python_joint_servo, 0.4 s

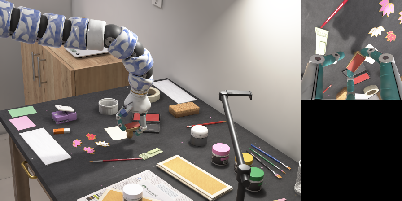R joints 73 10 -29 9 -37 -31 -122, 690 -437 70, 0 19 -98, 0 98 19, 52, tips 0 -29 144, 33 14 145, -34 14 145. Torso joints 780. Camera -81 -1808 910, 47 77 -42, 86 -51 4
arm.servo_j([1.280, 0.181, -0.500, 0.165, -0.642, -0.540, -2.123])
arm.gripper.move(0.052)
arm.move_thumb(0.000, -0.029, 0.144)
arm.move_index(0.033, 0.014, 0.145)
arm.move_middle(-0.034, 0.014, 0.145)
torso.move(0.780)

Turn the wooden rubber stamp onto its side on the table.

arm.servo_j([1.224, 0.164, -0.496, 0.178, -0.752, -0.522, -2.113])
arm.gripper.move(0.036)
arm.move_thumb(0.000, -0.028, 0.144)
arm.move_index(0.020, 0.012, 0.142)
arm.move_middle(-0.021, 0.012, 0.142)
